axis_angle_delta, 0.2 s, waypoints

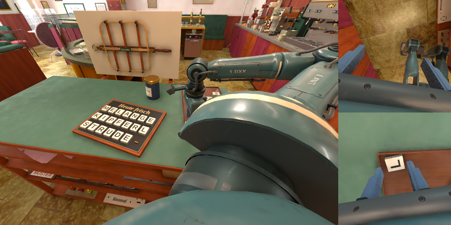R 228 -439 49, 0 1 -100, 68 -74 -1, 47. L 309 349 190, 0 0 -100, 0 -100 0, 110. Base. Head -55 40. Camera 78 -70 412, 44 -63 -64, -82 -57 0

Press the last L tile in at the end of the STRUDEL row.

right position: 0.0 0.0 0.0; rotation: -0.86 0.51 -0.01 0.2
left position: 0.0 0.0 0.0
base: -0.1 0.0 0.0
